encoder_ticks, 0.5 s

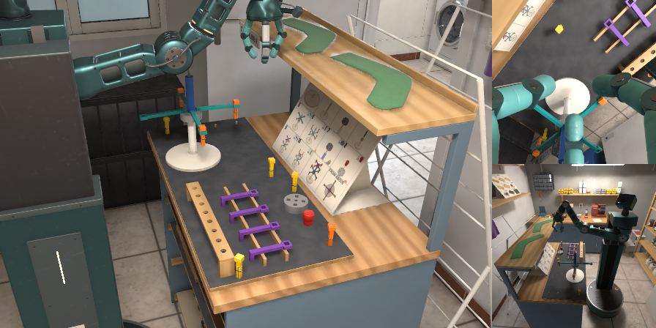R joints 95 93 54 12 -109 169, 55 -577 410, -1 -1 -100, -25 97 -1, 40, tips 0 -28 153, 24 14 152, -24 14 153. Torso joints 607. Base. Camera -1160 -131 834, 82 -27 -51, -31 -95 1
3124,3111,2667,2189,813,3970,40,0,-28,153,24,14,152,-24,14,153,607,0,0,2048

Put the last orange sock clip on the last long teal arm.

3122,3111,2668,2188,813,3971,40,0,-28,153,25,15,152,-24,14,153,607,-150,0,2050
